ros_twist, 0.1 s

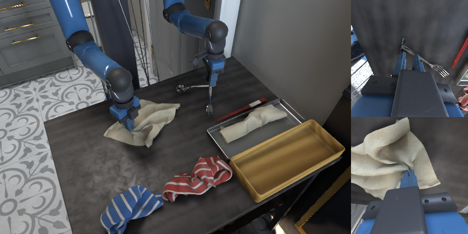R 476 -154 23, 0 0 -100, 38 -92 0, 2. L 430 221 52, 0 0 -100, 99 -16 0, 22. Base. Camera 1104 -284 790, -58 30 -76, 46 89 -1

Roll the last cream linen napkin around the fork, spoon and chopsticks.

right_twist: {linear: {x: 0.045, y: -0.009, z: 0.001}, angular: {x: 0.00, y: 0.08, z: 0.04}}
right_gripper: {position: 0.004}
left_twist: {linear: {x: 0.037, y: -0.115, z: 0.037}, angular: {x: 0.01, y: 0.01, z: -0.43}}
left_gripper: {position: 0.022}
cmd_vel: {linear: {x: 0.000, y: 0.000}, angular: {z: 0.00}}
